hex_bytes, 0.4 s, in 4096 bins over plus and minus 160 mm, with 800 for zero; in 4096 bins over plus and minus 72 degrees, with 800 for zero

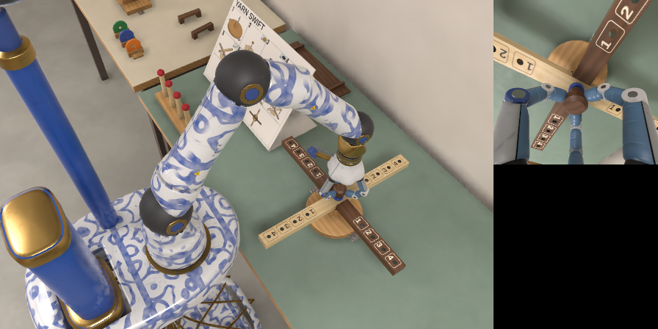R 223 988 624, 0 100 -2, 86 1 51, 28, tips 0 -22 131, 19 11 132, -18 11 132. Base. Camera 1103, -2 81 59, 100 2 0

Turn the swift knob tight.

7F5803803802802D1DE7D800800800800800800800800800800800800
